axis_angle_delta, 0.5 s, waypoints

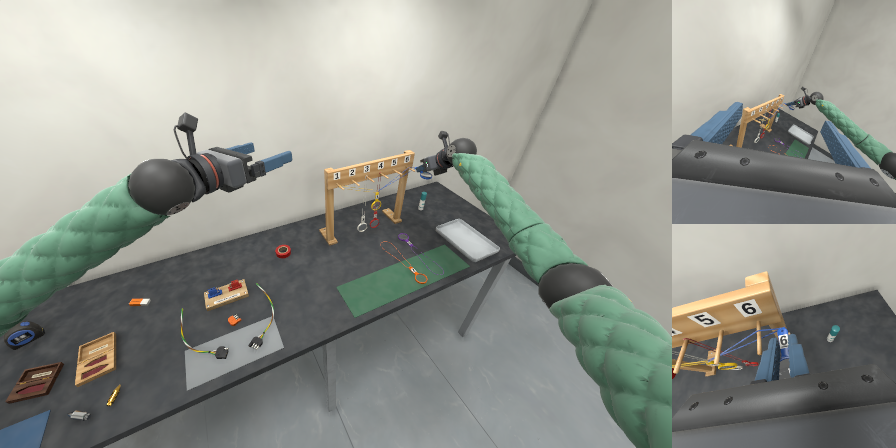R 1156 -191 306, 65 41 -64, 53 -85 0, 13. L 664 229 567, 86 -51 -7, -50 -86 11, 110. Camera 151 14 808, 77 10 -63, 13 -99 0

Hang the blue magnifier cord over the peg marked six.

right position: -0.3 0.5 -3.9; rotation: 0.56 -0.82 -0.07 3.9; gripper: 0.7
left position: 0.0 0.0 0.0; rotation: 0.58 -0.80 -0.11 0.1
